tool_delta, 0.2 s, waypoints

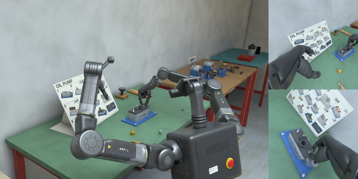R 90 628 1551, 0 100 0, -100 0 10, 2, tips 16 34 124, 17 57 126, 6 45 63, -10 43 56, -22 42 51. L -135 454 1200, 38 86 33, 66 -1 -75, 70, tips 15 -4 125, 24 -89 126, 6 -89 126, -10 -40 66, -22 -39 60. Base. Camera 714, 2 33 94, 100 -5 0

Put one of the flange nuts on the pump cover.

R499499501500500551498t502513496i501488495m500500500r500500500l501500500 L500500500500500500501t500501500i500500500m500500500r500500500l501499500 B500500500
